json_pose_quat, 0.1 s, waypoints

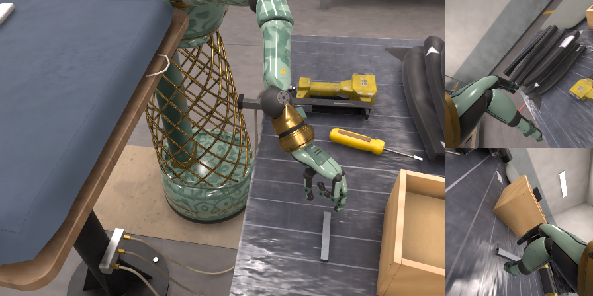R 412 -569 51, 5 -30 -95, 87 -46 19, 27, tips 13 13 105, 13 69 105, 5 36 63. L 451 -55 312, 0 0 -100, -100 0 0, 81, tips 13 10 103, 18 -89 104, 3 -89 105. Camera 356 -1007 654, -19 66 -73, 98 20 -7
{"right": {"position": [0.412, -0.569, 0.051], "rotation": [0.144, 0.854, 0.497, -0.056], "gripper": 0.027, "thumb": [0.013, 0.013, 0.105], "index": [0.013, 0.069, 0.105], "middle": [0.005, 0.036, 0.063]}, "left": {"position": [0.451, -0.055, 0.312], "rotation": [0.000, -0.707, 0.707, 0.002], "gripper": 0.081, "thumb": [0.013, 0.010, 0.103], "index": [0.018, -0.089, 0.104], "middle": [0.003, -0.089, 0.105]}}

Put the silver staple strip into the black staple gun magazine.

{"right": {"position": [0.419, -0.572, 0.054], "rotation": [0.163, 0.801, 0.566, -0.110], "gripper": 0.020, "thumb": [0.014, 0.021, 0.103], "index": [0.014, 0.059, 0.104], "middle": [0.005, 0.037, 0.062]}, "left": {"rotation": [0.000, -0.707, 0.707, 0.001]}}
